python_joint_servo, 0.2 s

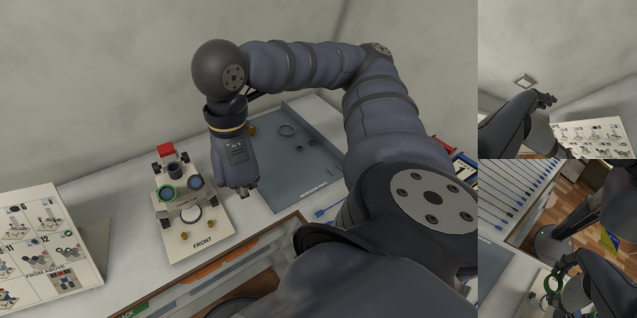R joints 85 58 -70 138 112 -102 -79, 312 -217 282, 41 -15 -90, -86 27 -43, 29, tips 15 24 124, 24 69 126, 6 68 125, -10 43 56, -22 41 51. L joints 103 47 -70 104 75 -96 54, 550 200 443, 0 0 -100, -100 0 0, 96, tips 15 12 123, 21 -106 124, 4 -106 125, -13 -107 122, -28 -104 102. Torso joints 738. Base. Head -40 50. Camera 109 -50 645, 49 -41 -77, -64 -76 0
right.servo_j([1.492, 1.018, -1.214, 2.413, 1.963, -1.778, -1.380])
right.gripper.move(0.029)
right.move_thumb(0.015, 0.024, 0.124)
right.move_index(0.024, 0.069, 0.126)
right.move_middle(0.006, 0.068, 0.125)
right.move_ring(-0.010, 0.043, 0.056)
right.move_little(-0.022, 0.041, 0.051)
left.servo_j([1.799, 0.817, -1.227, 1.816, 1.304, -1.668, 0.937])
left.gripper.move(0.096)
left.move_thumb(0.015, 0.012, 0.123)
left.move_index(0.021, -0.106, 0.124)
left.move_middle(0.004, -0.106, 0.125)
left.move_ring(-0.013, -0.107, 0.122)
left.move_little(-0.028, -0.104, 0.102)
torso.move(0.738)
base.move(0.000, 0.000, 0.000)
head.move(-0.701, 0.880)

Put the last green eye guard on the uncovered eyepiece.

right.servo_j([1.545, 0.817, -1.226, 2.371, 1.927, -1.791, -1.261])
right.gripper.move(0.015)
right.move_thumb(0.018, 0.052, 0.115)
right.move_index(0.022, 0.053, 0.121)
right.move_middle(0.006, 0.055, 0.121)
right.move_little(-0.021, 0.041, 0.052)
left.servo_j([1.799, 0.816, -1.227, 1.815, 1.304, -1.668, 0.937])
head.move(-0.700, 0.877)
